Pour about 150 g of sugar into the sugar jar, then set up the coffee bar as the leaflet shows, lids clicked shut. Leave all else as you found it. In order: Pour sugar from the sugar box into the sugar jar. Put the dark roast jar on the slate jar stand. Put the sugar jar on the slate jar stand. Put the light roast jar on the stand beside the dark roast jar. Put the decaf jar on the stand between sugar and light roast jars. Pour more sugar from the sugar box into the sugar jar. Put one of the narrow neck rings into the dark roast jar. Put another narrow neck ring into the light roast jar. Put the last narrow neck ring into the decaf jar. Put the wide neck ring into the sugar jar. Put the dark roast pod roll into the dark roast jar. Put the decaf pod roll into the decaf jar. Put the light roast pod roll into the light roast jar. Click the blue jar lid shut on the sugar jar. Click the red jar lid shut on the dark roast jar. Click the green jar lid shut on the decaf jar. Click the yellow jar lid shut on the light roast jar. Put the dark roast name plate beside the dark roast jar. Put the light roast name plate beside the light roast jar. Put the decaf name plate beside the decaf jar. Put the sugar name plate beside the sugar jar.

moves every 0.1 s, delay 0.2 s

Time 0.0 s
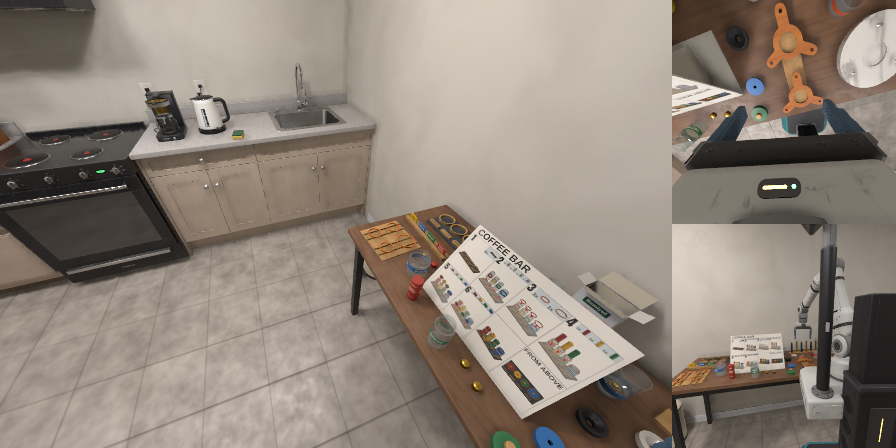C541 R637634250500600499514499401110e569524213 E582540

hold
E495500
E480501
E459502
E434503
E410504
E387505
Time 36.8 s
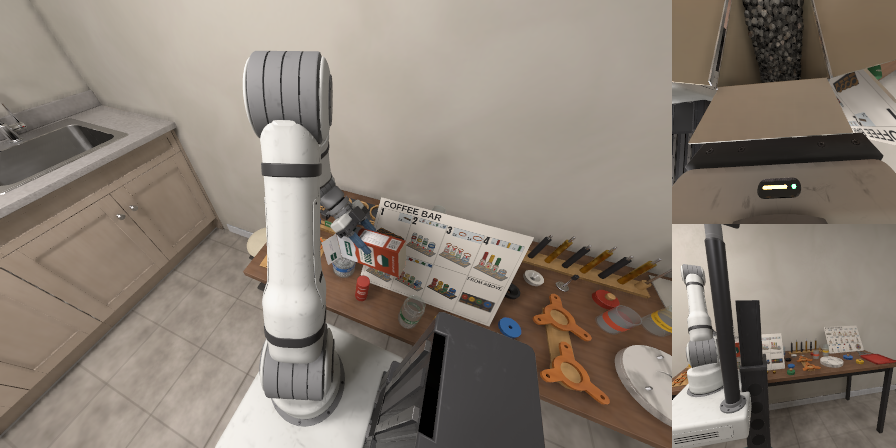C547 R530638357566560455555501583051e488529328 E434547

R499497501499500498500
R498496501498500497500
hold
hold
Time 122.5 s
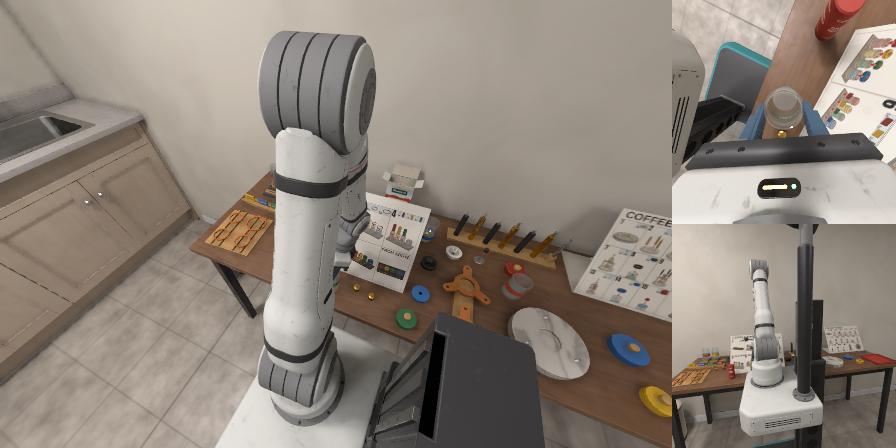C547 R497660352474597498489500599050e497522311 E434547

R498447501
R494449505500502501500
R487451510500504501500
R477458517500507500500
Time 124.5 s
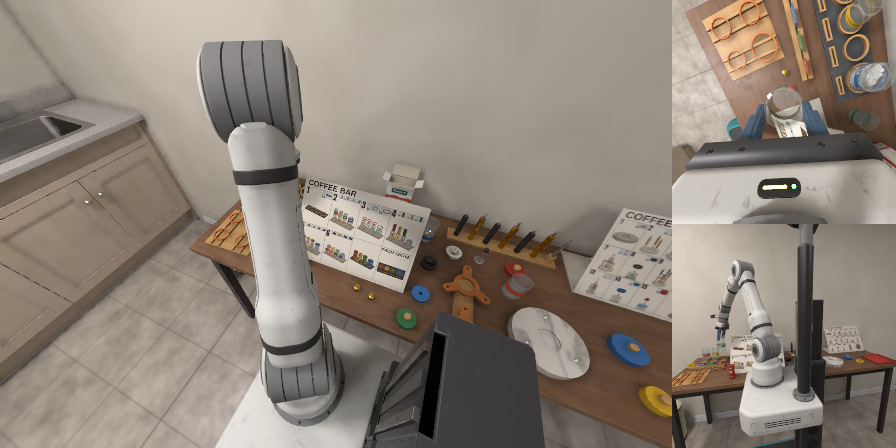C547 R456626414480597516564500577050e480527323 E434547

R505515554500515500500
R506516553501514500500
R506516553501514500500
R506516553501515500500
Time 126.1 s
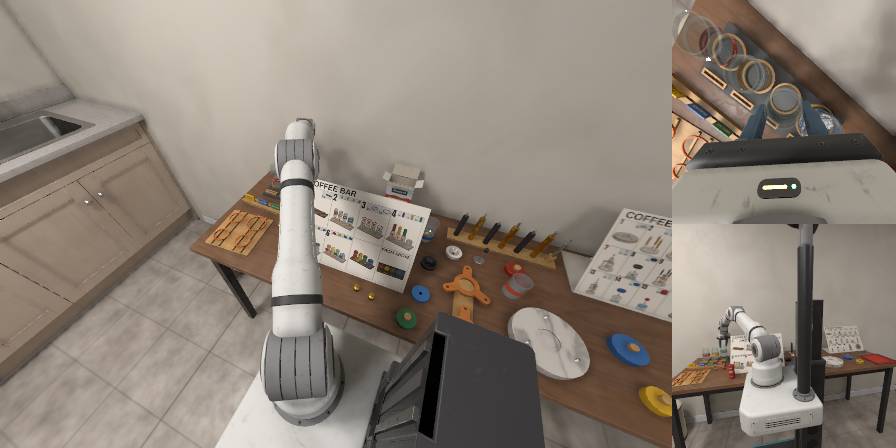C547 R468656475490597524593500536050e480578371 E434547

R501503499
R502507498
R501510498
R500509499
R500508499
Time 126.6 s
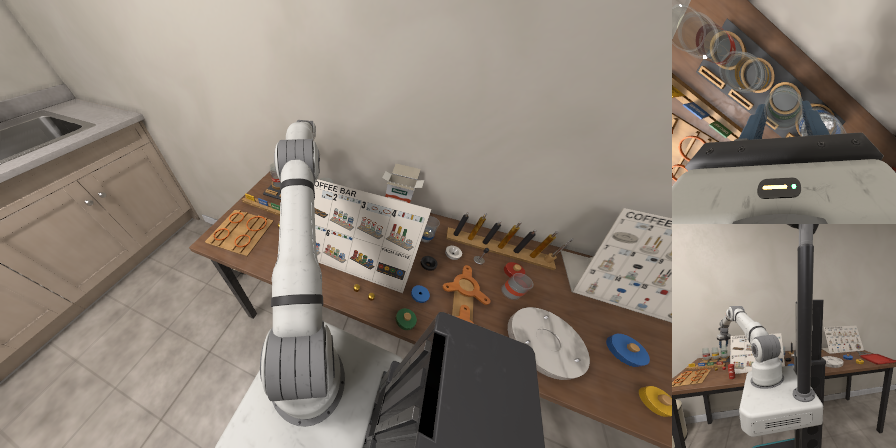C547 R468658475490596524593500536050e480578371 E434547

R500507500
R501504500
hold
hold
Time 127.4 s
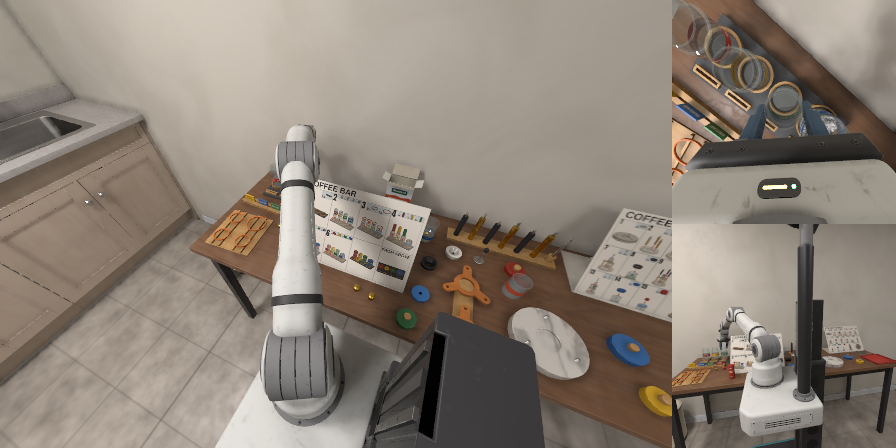C547 R468662475491597524593500536050e480579372 E434547

hold
hold
R500500500
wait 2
R500490500
R500479500
R500472500
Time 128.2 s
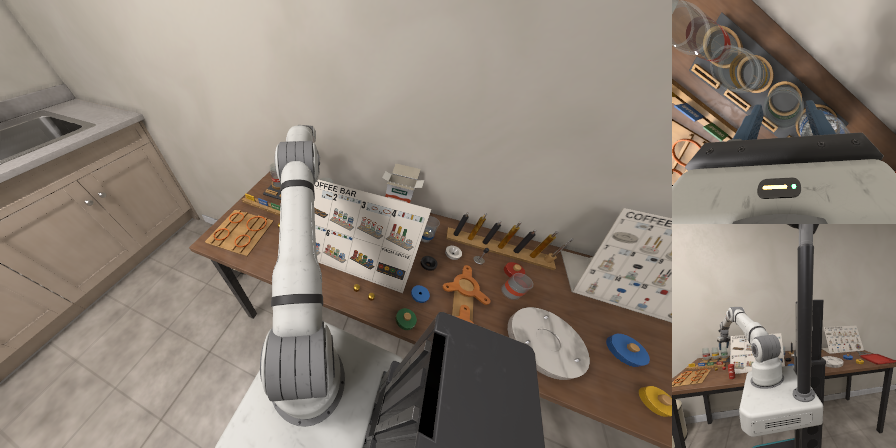C547 R468662475491597524593500536061e480579372 E434547

R500472500
R500476501
R500483500
R500491500
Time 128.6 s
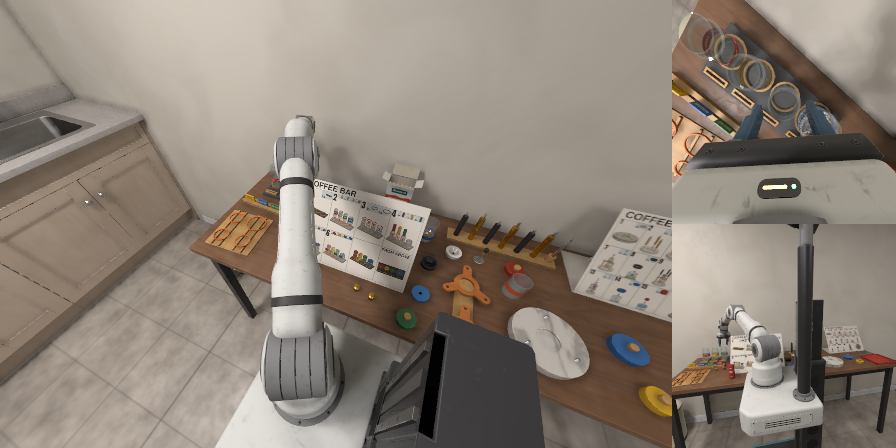C547 R468652475491597525593499536061e480575370 E434547

hold
hold
hold
hold
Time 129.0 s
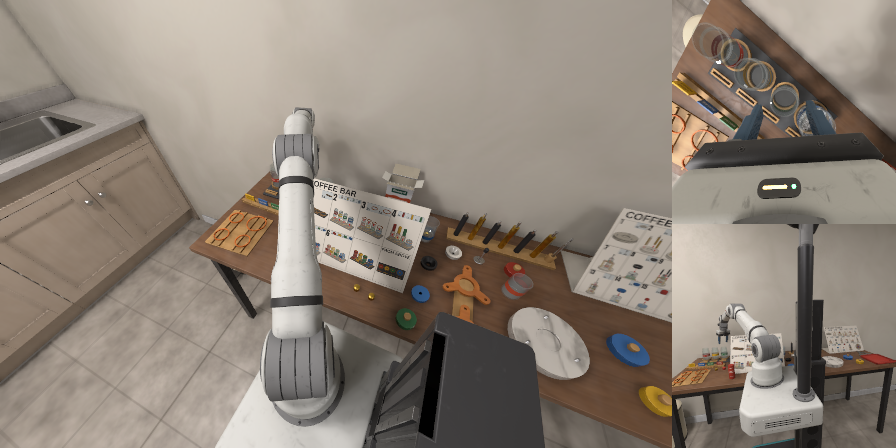C547 R468647475491597524593500536061e480574370 E434547

hold
hold
R501500499
hold
R500500500
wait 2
B504500500
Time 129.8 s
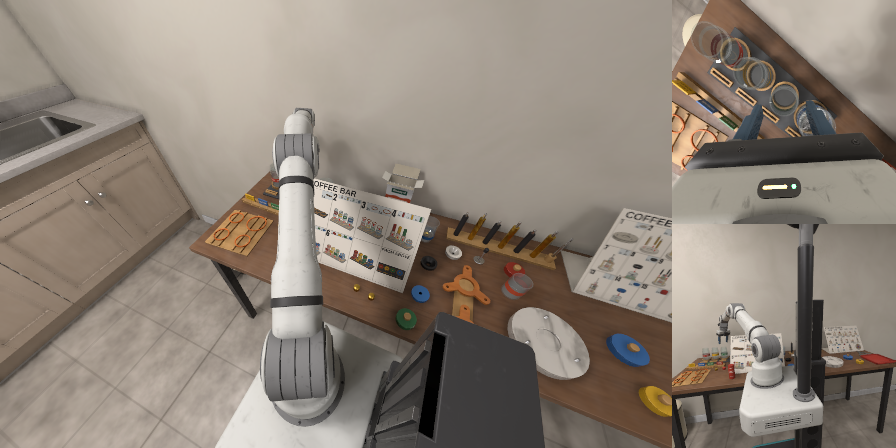C547 R469647475491597524593500536061e480574370 E434547

B512500500
B520500500
B527500500
B534500500
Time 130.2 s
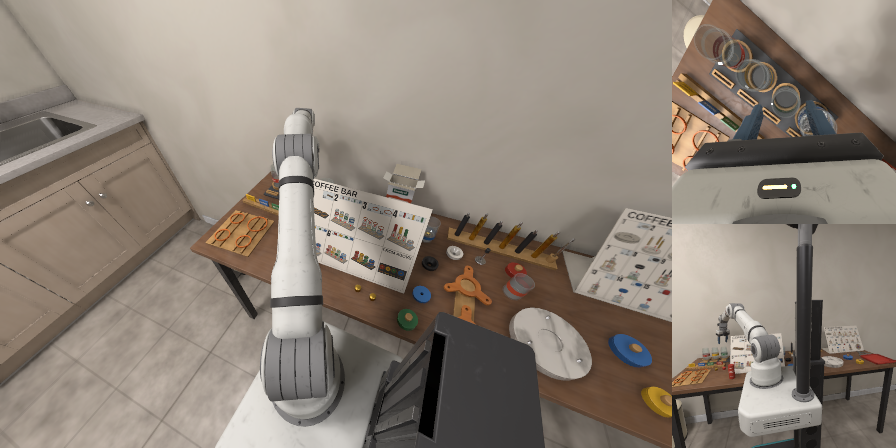C547 R468647475491597525593500536061e479574370 E434547

B540500500
B545500500
B548500500
B550500500
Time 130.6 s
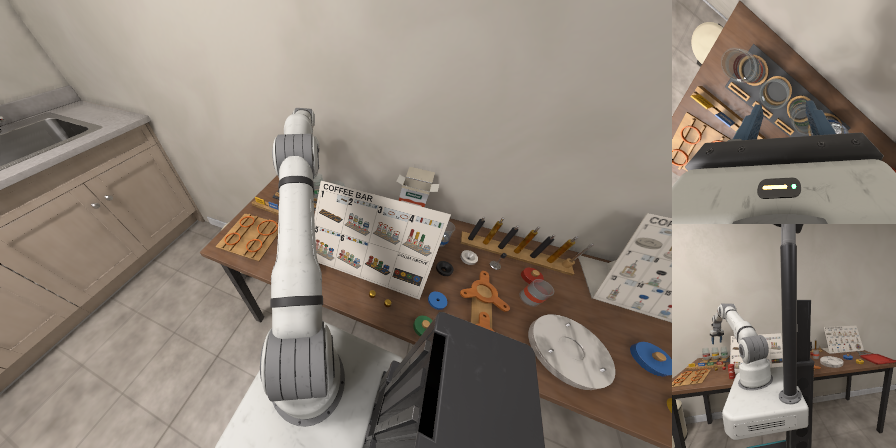C547 R468647475491597524593500536061e480574370 E434547

B551500499
B550500499
B548500499
B544500499
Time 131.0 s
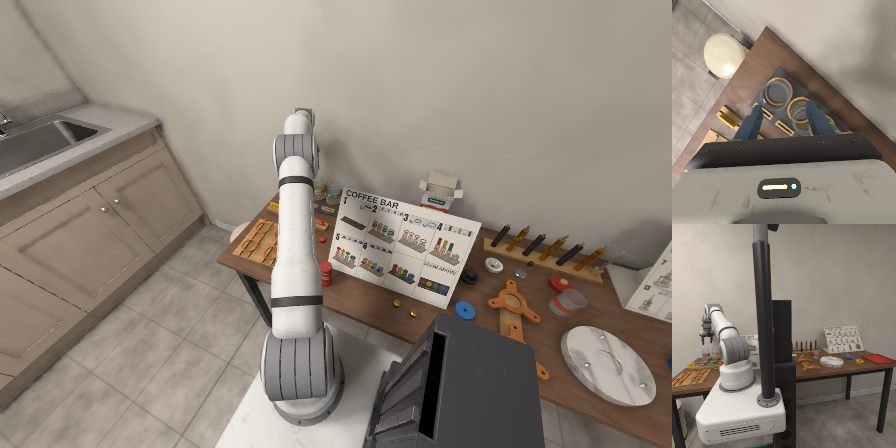C547 R468647475491597524593500536061e480574370 E434547

B539500499
B532500499
B525500499
B517500499
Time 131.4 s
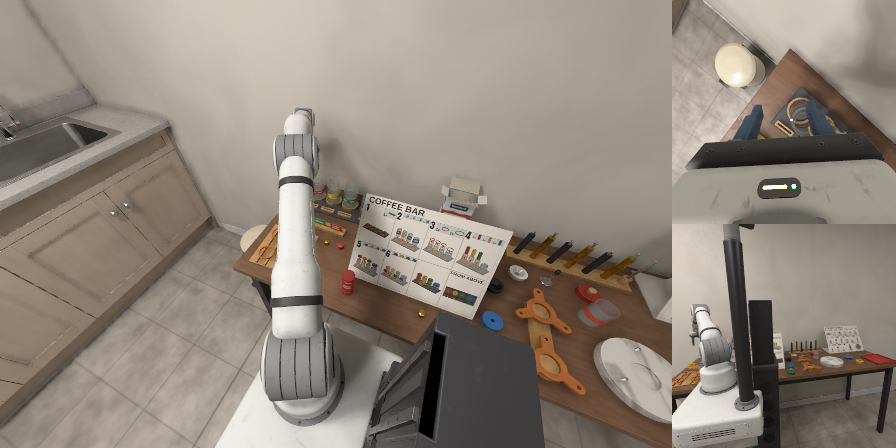C547 R469647475491597524593499536061e478574370 E434547

B508500499
hold
hold
hold
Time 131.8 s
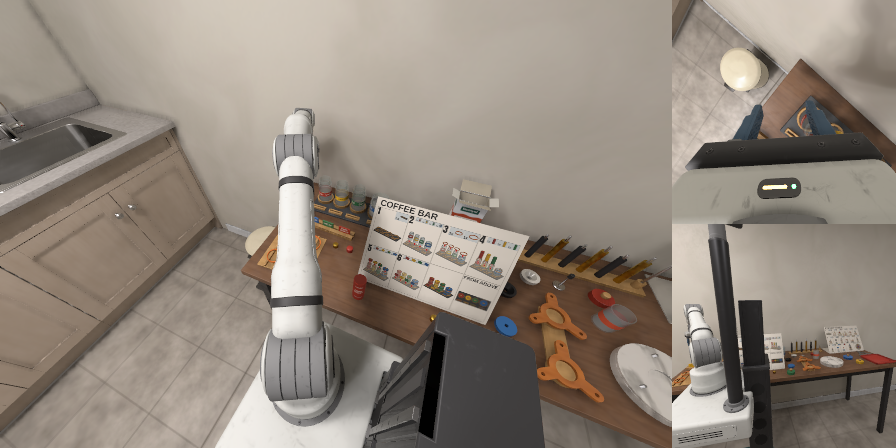C547 R469647475491597524593499536061e480574369 E434547

R508494497500504500500 B500500500
R518488494500509500520
R528488490501513500500
R534494488501516499500
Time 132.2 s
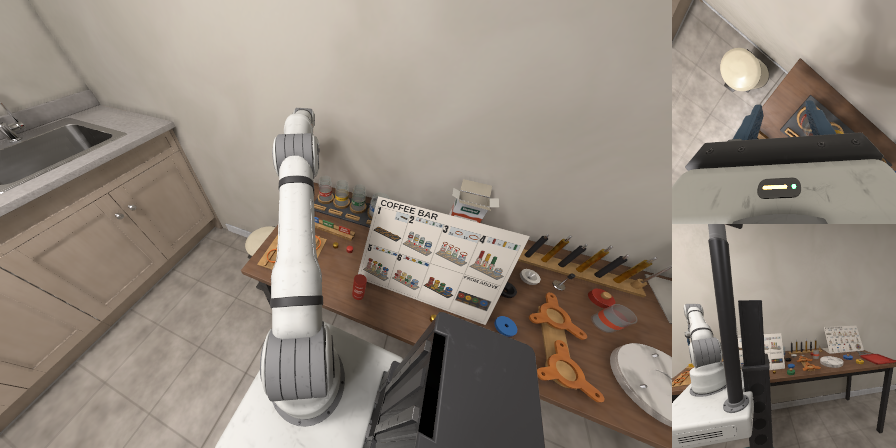C547 R470647474492597524594500534061e481573369 E434547

R536496487501518499500
R537497487501519498500
R538497486501519498500
R538497486501518499500
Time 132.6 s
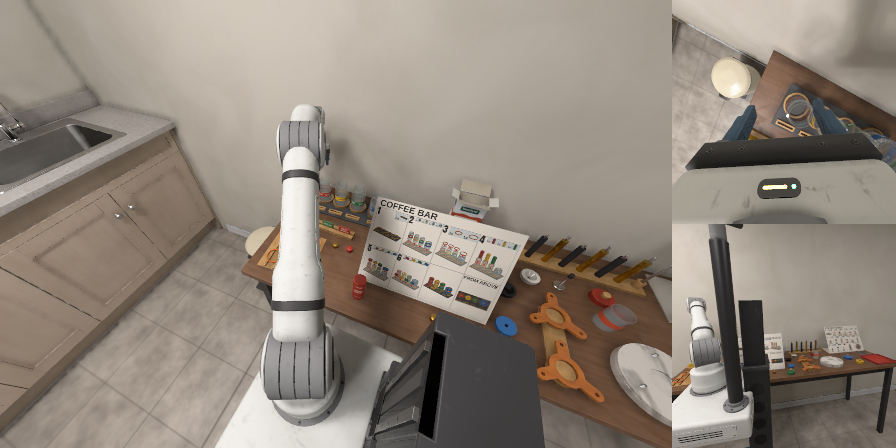C547 R483643470498596527599498512081e485564364 E434547

R537497486501518499500
R537497486501519499500
R537497486501519498500
R537497486501518498500
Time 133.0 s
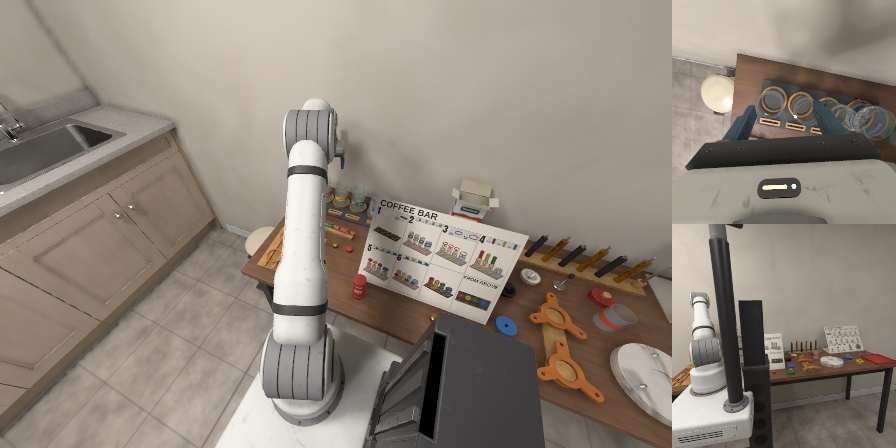C547 R499642464508596528599497484081e490557360 E434547

R537497486501518499500
R537497486501518499500
R537497486501518499500
R537497486500519498500
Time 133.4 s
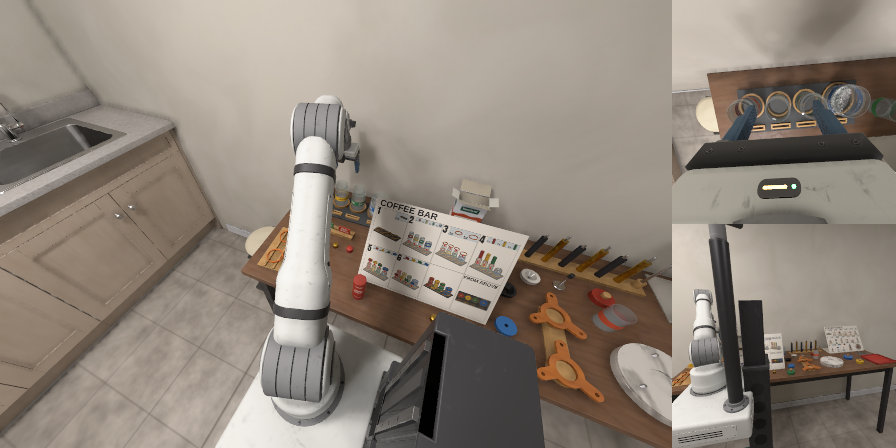C547 R516641458518595526590495457081e495553356 E434547

R537497485500519498500
R537497486501518499500
R537497485501518499500
R537497485501518498500
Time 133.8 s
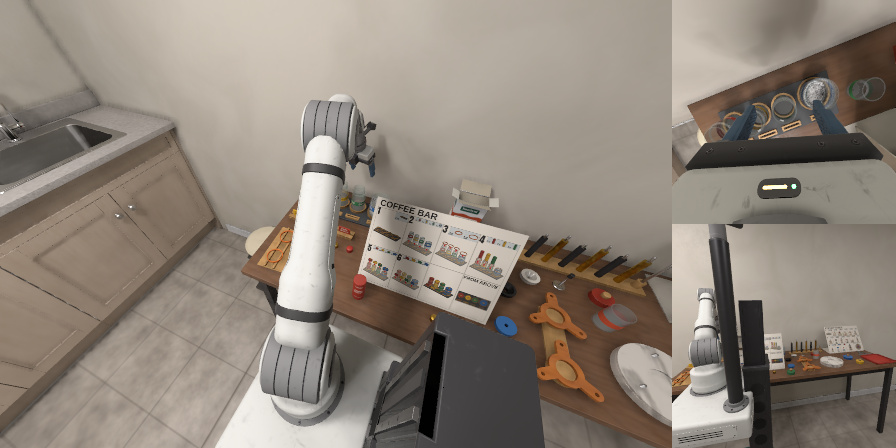C547 R530639452525594522577494436081e500552354 E434547

R536497486501518498500
R536497485501519499500
R537497485501519499500
R537498485501518499500
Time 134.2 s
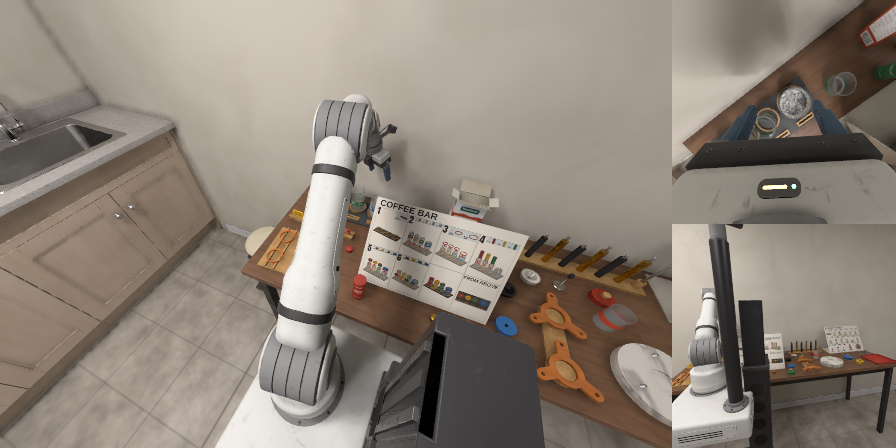C547 R547638445533593515554494416081e506551353 E434547

R536497485501518498500
R536497485501518498500
R536497485501518499500
R537497485501519499500
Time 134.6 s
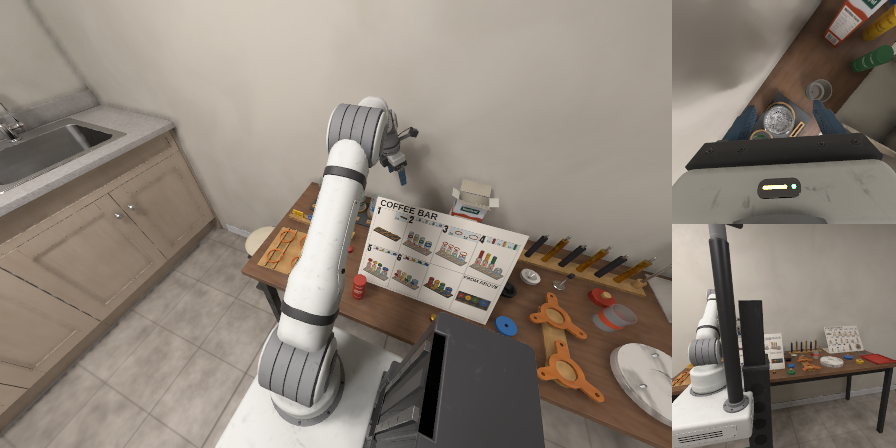C547 R563637438538592507528495404081e512553352 E434547

R536497485501519498500
R535497485501518498500
R536498484501518499500
R536498485501518499500
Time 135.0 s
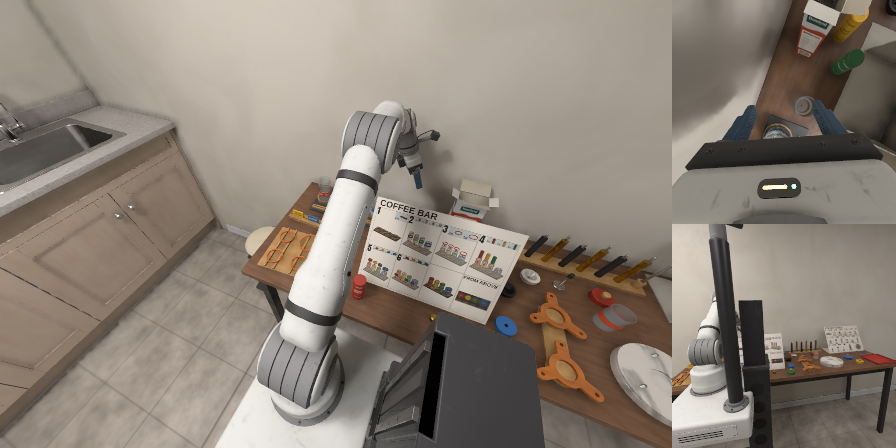C547 R577636433540592499504497400081e519557352 E434547

R535498485501518498500
R533497486501517498500
R526498489501514499500
R519499492500510499500
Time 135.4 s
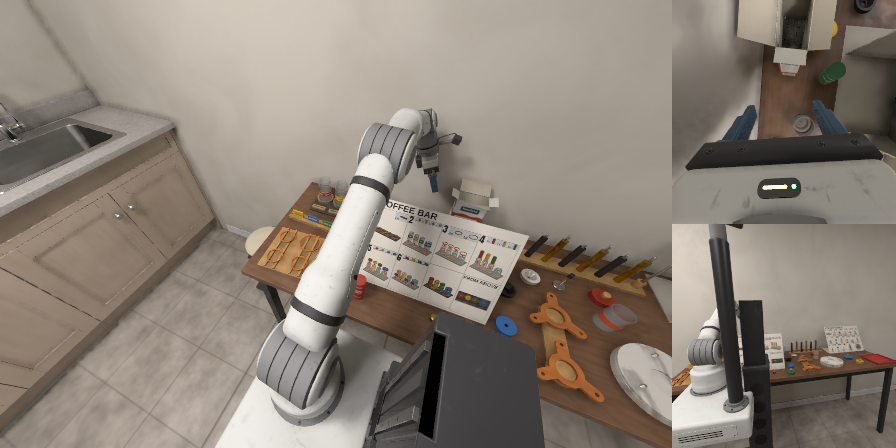C547 R592635426540591489477499403081e527563353 E434547

R510499496500505499500
hold
R499499500500500500500
hold
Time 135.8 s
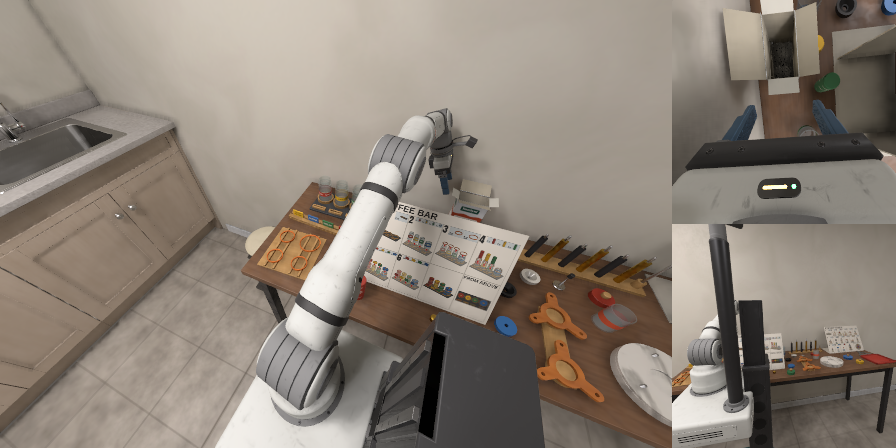C547 R603634422538591483459500409081e532568354 E434547

R500501500500500499500
R502509499498500495500
R504518498495500491500
R506526497494500487500
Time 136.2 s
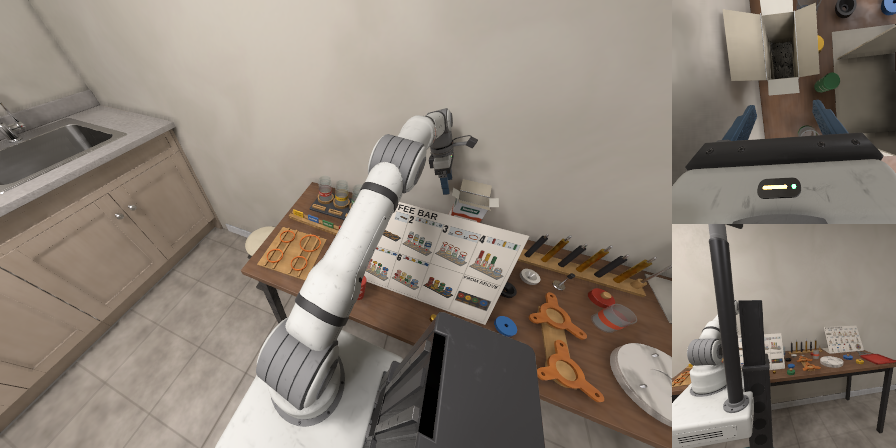C547 R603634422539590483458500409081e532568354 E434547

R508530495493500485500
R509531495493500484500
R510532496493500485500
R511529494494500488500
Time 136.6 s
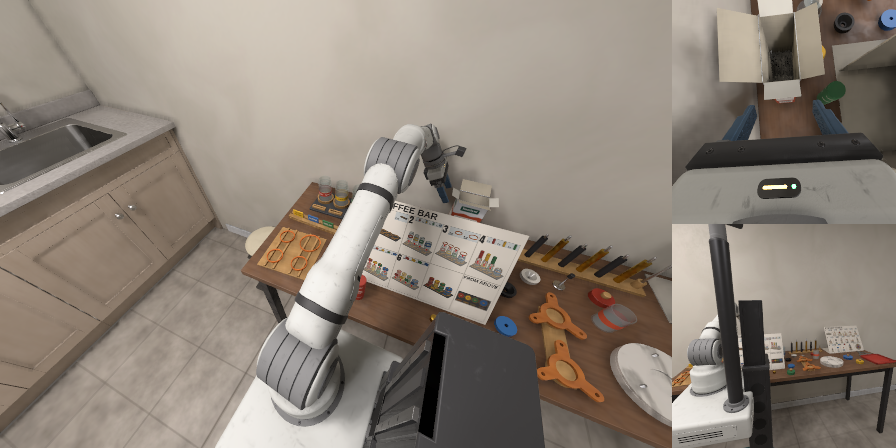C547 R606644420554581475458500409081e530572357 E434547

R512525493496500491500
R514521493498500494500
R515519492499500497482
R517517492
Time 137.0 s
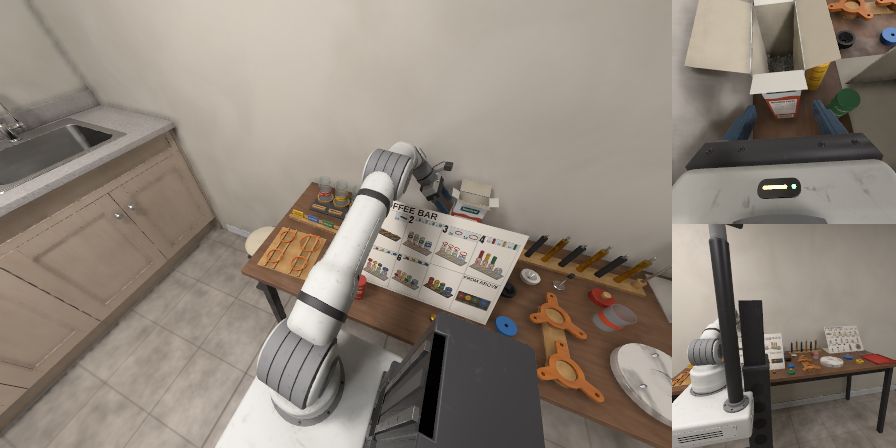C547 R610656418567567469458500409081e530581361 E434547

R517515492
R515514493
R512511495
R507507496
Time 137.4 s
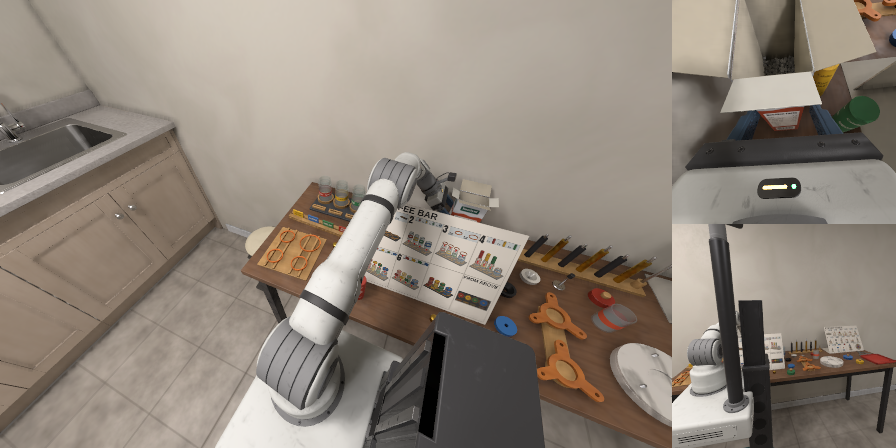C547 R618664415569565468458500409068e534586361 E434547

hold
hold
hold
hold
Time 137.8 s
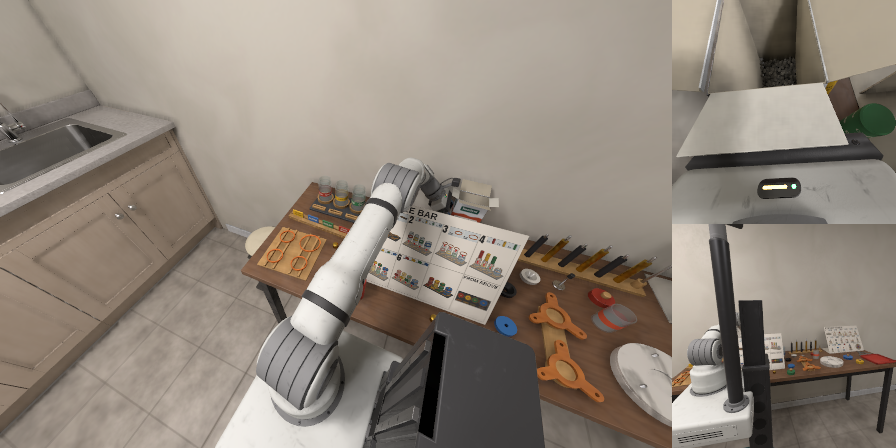C547 R621667413569565468458500409063e537589361 E434547

hold
R500499500500500499494
hold
R500500500500500500494
R500500500500500500494
R500500500500500500494
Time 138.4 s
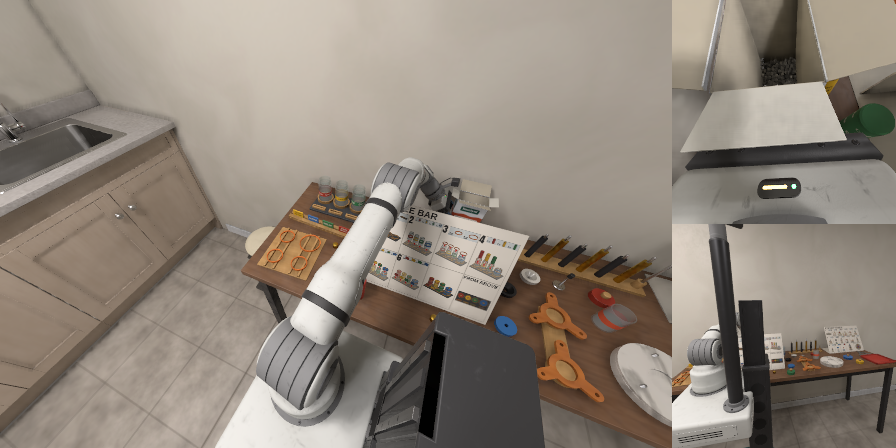C547 R621667413570564468458501409058e536589361 E434547

R499500500500500500494
hold
R500500500500500500495
hold
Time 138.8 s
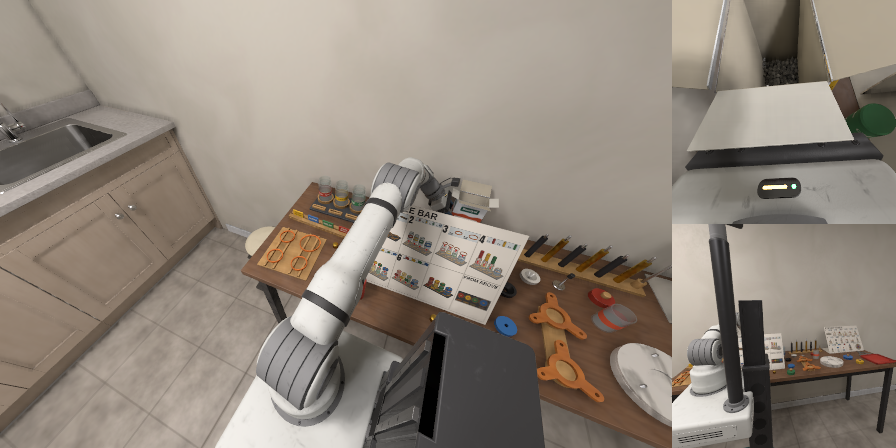C547 R621667413570564468458501409051e536589361 E434547

hold
R500488500
R500474500
R500457499
R497448497
R492446493499500499500
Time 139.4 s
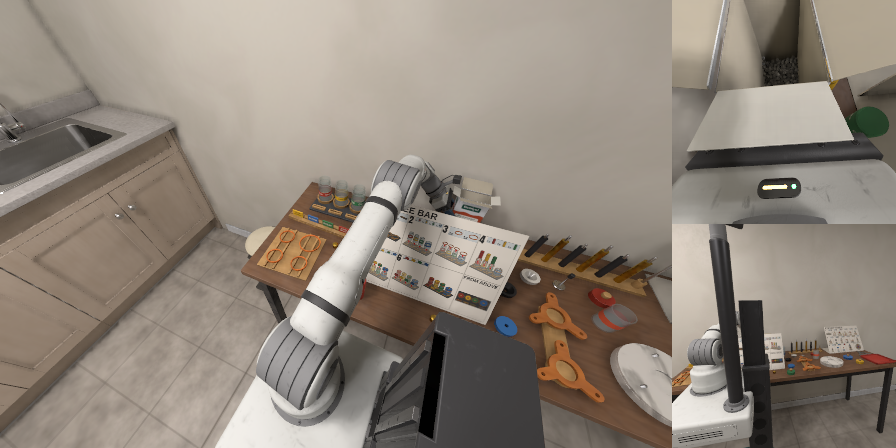C547 R621663413569565468458500409051e536585360 E434547

R487449488
R483458483
R481467480
R483478482
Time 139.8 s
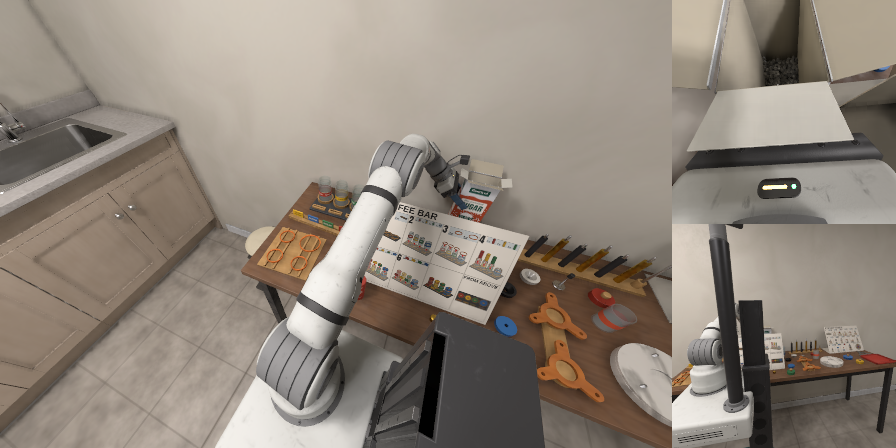C547 R618642410569565468458500409051e532570355 E434547

R488485487
R494493494
R498497498
hold
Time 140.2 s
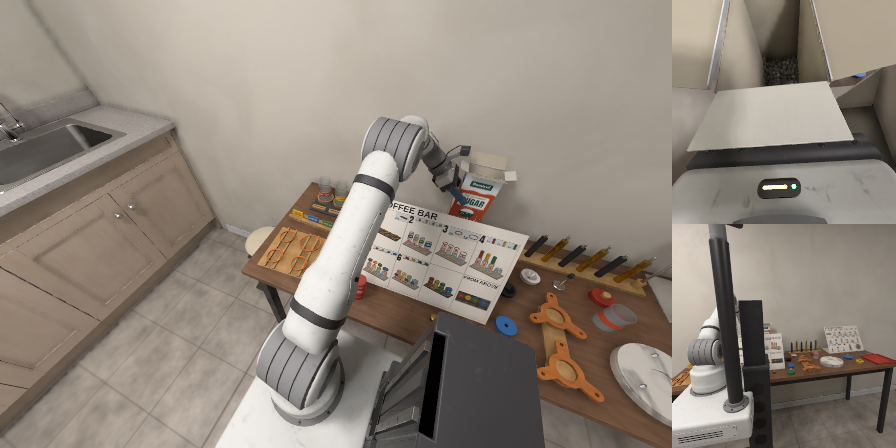C547 R611631403570564468458500409051e527557348 E434547

hold
B501500500
B507500500
R499498500 B519500500
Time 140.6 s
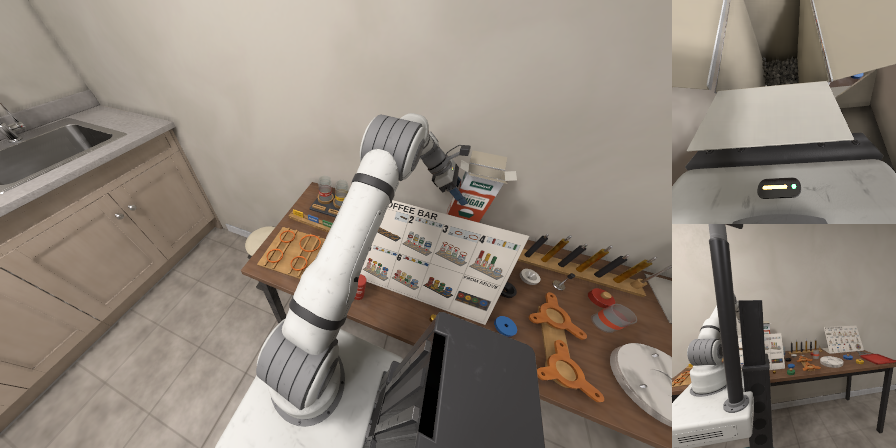C547 R610631402569564468458500409051e527556348 E434547

B531500500
B540500500
B546500500
B549500500
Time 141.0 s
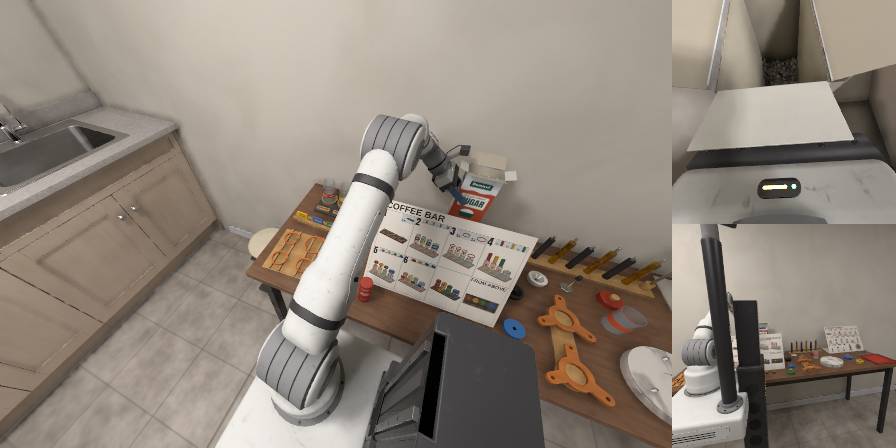C547 R610631402569565468458500409051e526556348 E434547

B547500499
B540500499
B530500499
B518500499
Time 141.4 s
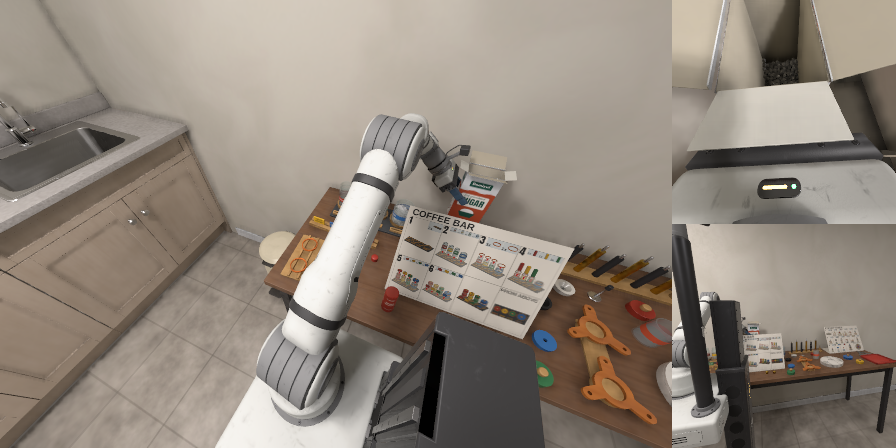C547 R611631402569564468458500409051e525556349 E434547

hold
hold
hold
hold
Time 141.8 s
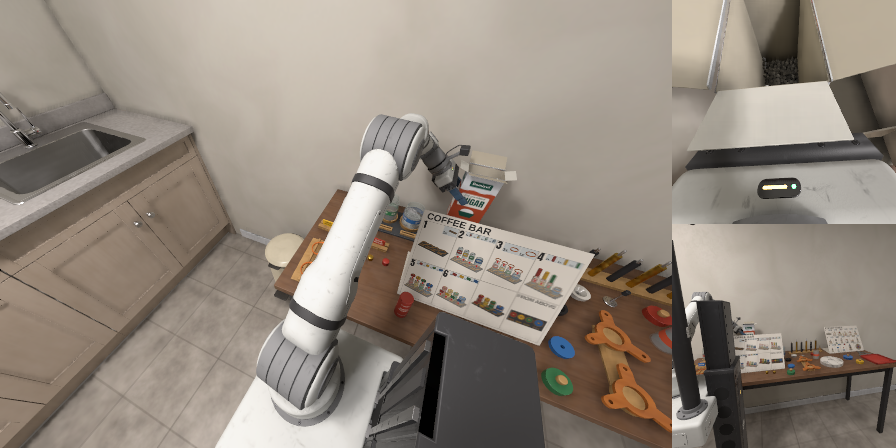C547 R611631402570564468458500409051e527556348 E434547

hold
hold
hold
hold
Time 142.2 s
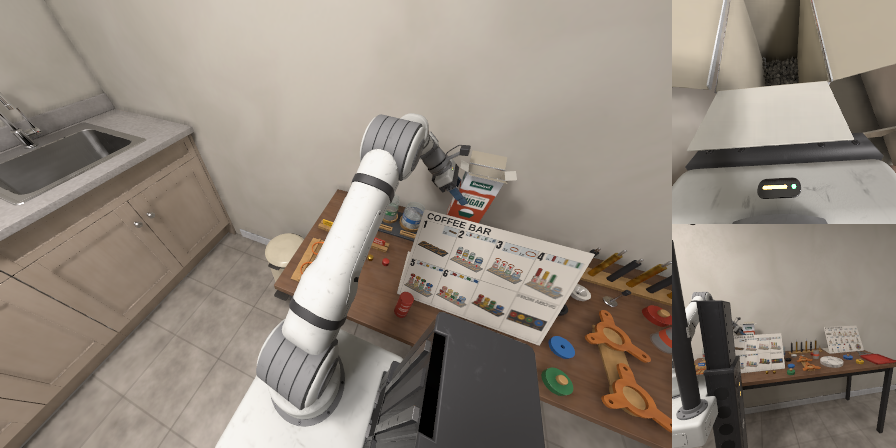C547 R610631402569564468458500409051e527556348 E434547

R491492504501500501500 B500500500
R480486509502499504500
R465486517503498507500
R454492523504498510500
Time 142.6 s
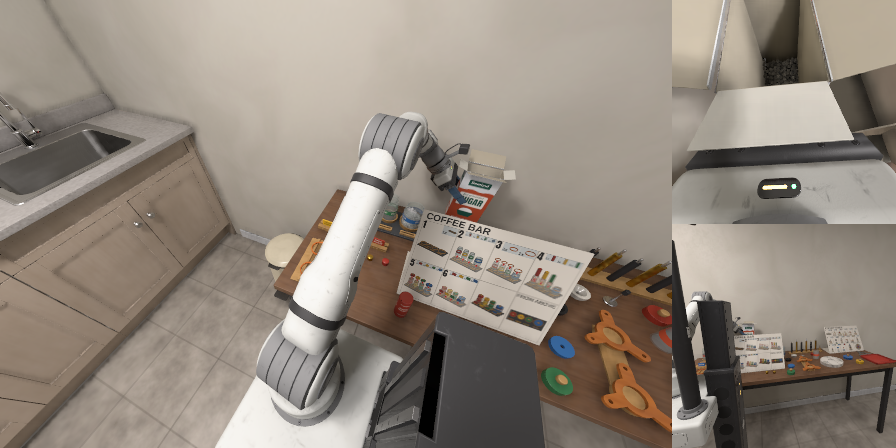C547 R608630403568566469458500409051e526556348 E434547

R449495526505499512500
R447494527505498513500
R447494526505498513500
R446495526505498513500
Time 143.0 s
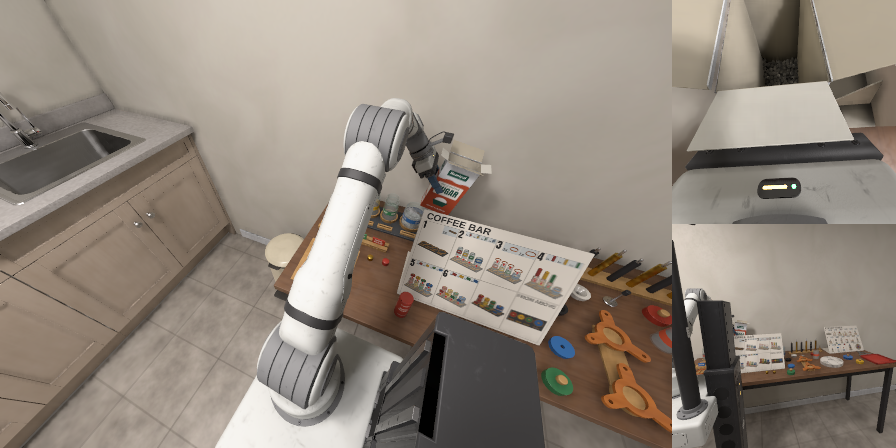C547 R589627413557578475461500408051e519552348 E434547

R446494527505498513500
R446493527506498513500
R446494526506498513500
R447494526505498513500
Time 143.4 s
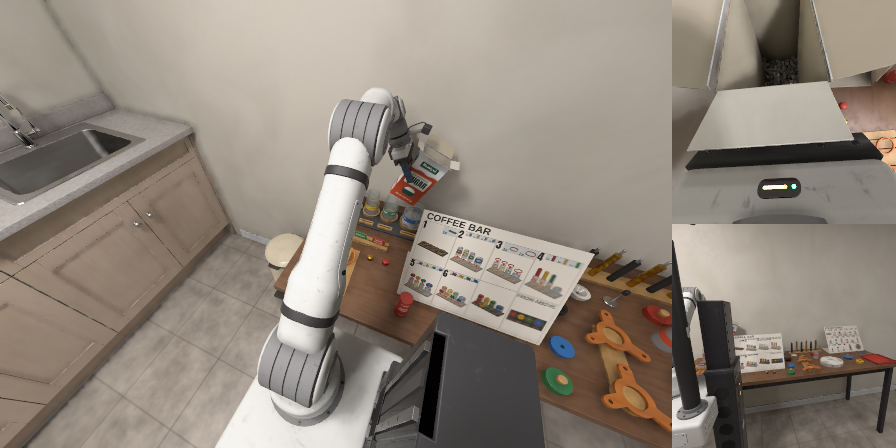C547 R566625424541590483464499407051e512550349 E434547

R450493525505498513500
R455495523506499514500
R472497515506499515500
R490500507506499517500
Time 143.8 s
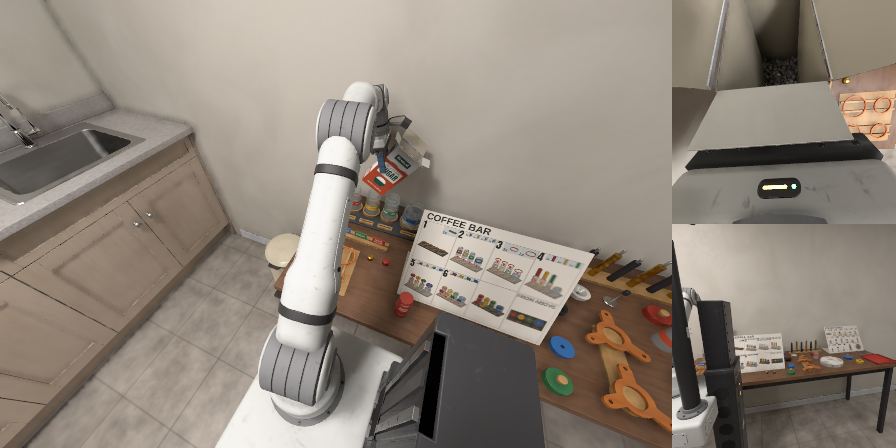C547 R544623435523597492467500406051e507551352 E434547

R505503500506500518500
R512503496507501518500
R516504495507501518500
R517505494506501518500
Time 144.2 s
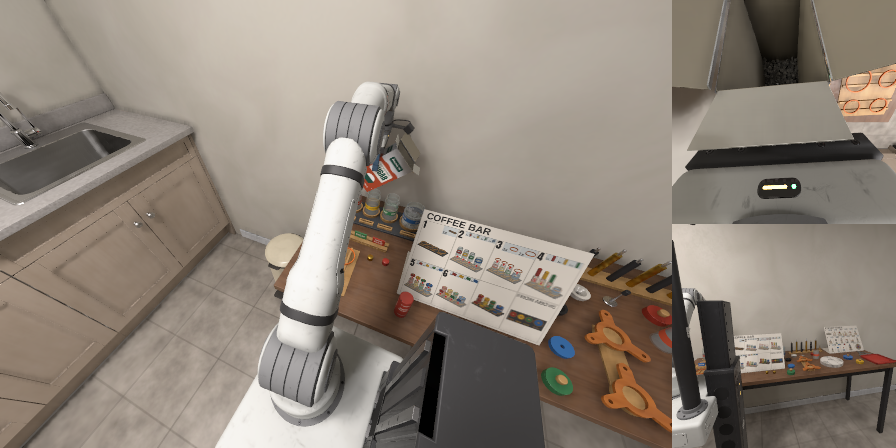C547 R540624438498600501468500405051e510551351 E434547

R518507494506500519500
R518508494506500519500
R517510493506500518500
R515511495506501517500
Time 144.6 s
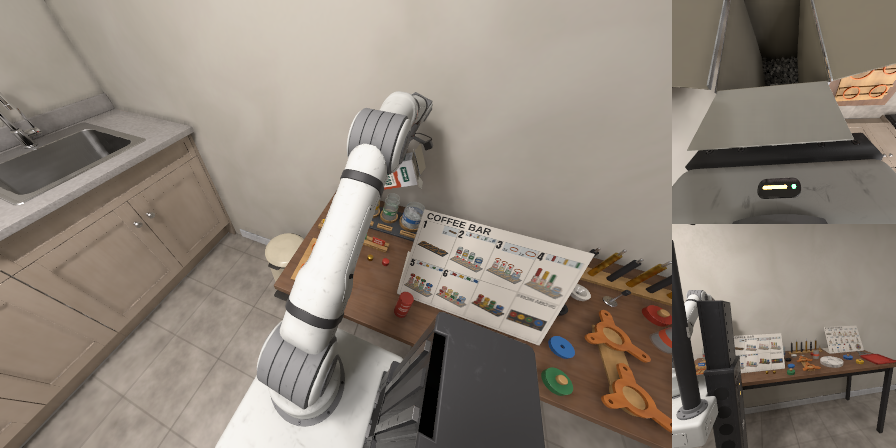C547 R547627436471595510468500405051e521554349 E434547

R511510496505501514500
R508507497503500510500
R504503498502500506500
hold
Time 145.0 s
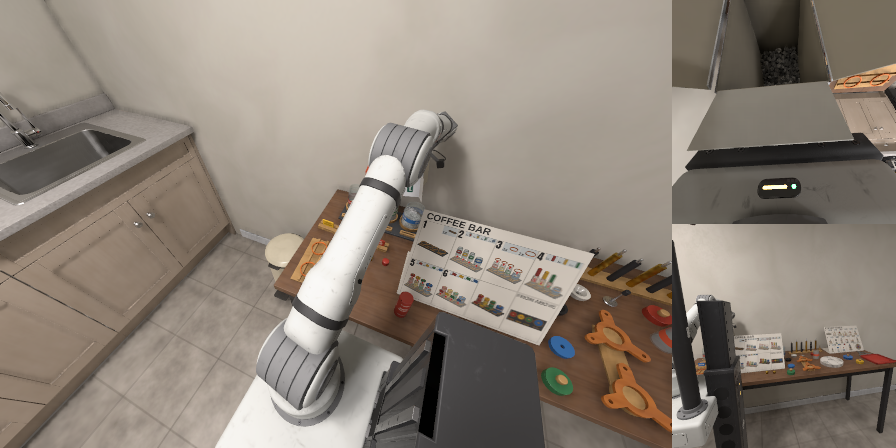C547 R552632434451585517467500405051e531560348 E434547

hold
hold
hold
hold
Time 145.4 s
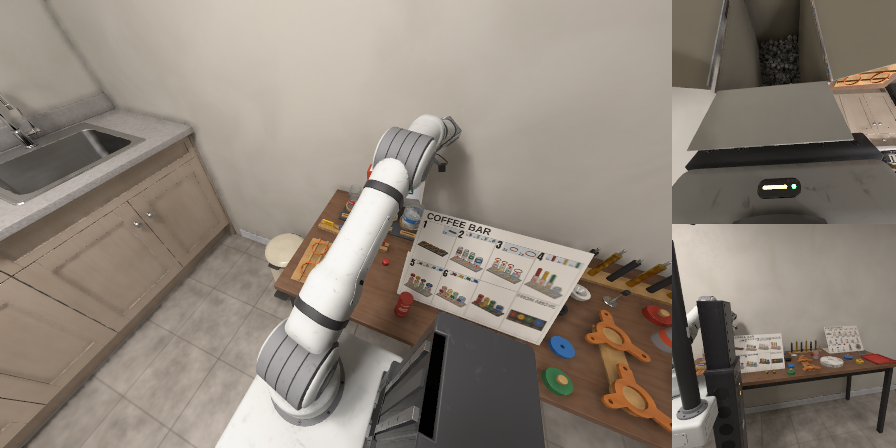C547 R553633434448583518467500405051e533562348 E434547

hold
R499497499
hold
R500498500501500501500
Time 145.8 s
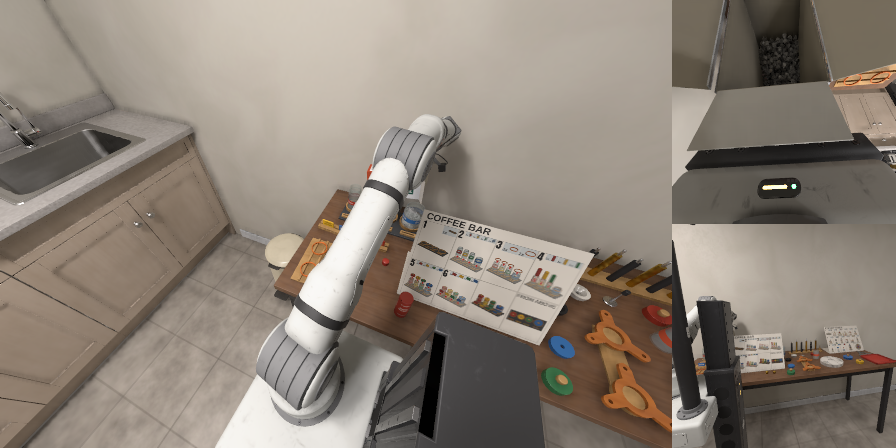C547 R553633434448583518467500405051e533562348 E434547

R500499500
R500499499500500501500
R500498499
hold
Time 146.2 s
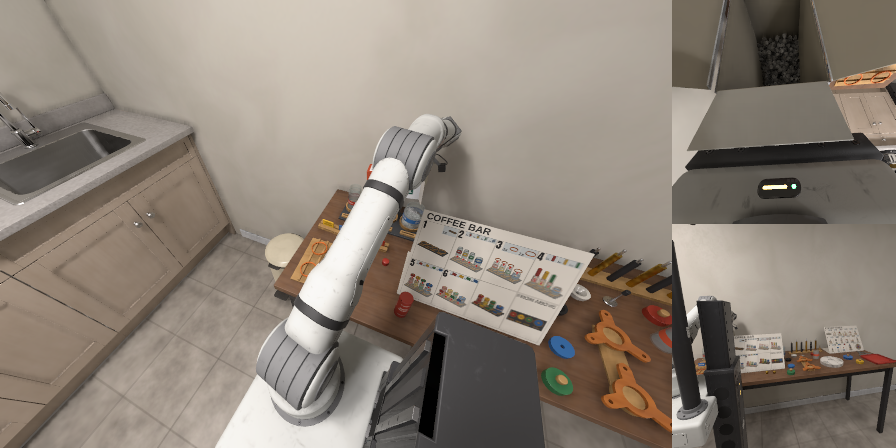C547 R553633433447583518467500405051e533562348 E434547

hold
hold
R499499500501500503500
R499500501502500506500
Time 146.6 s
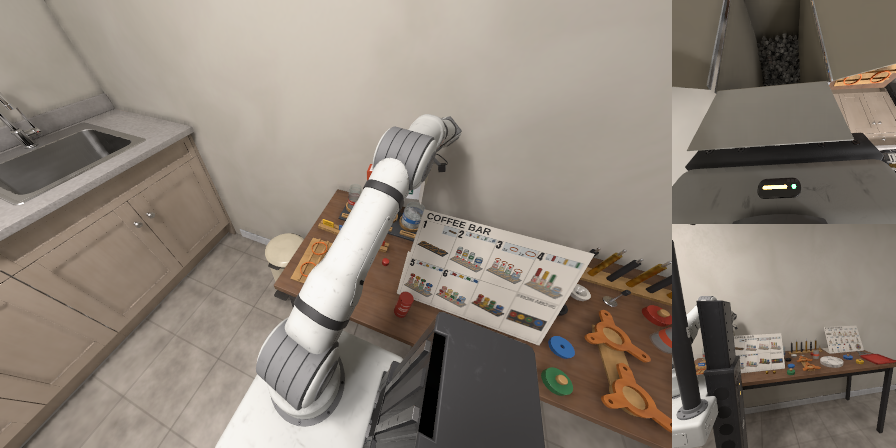C547 R553633433447583518467500405051e533562348 E434547

R502501501503500508500
R504501499503500507500
R504502498502500507500
R504501498502500507500
